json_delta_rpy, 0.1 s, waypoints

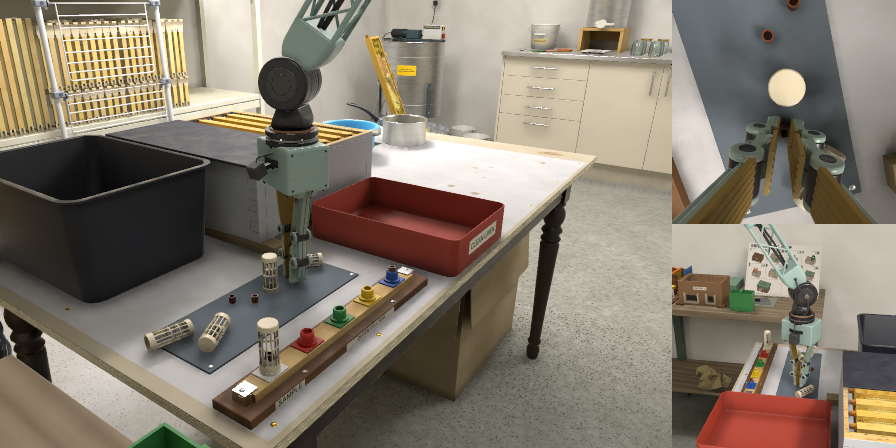R 836 321 794, 1 0 -100, 94 -35 1, 10. Camera 219 1003 1250, 56 -74 -37, -79 -61 0

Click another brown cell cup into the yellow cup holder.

{"arm": {"position": {"x": -14.0, "y": 1.8, "z": 20.0}, "rotation": {"roll": 0.0, "pitch": 0.2, "yaw": 0.0}, "grip": 0.00}}
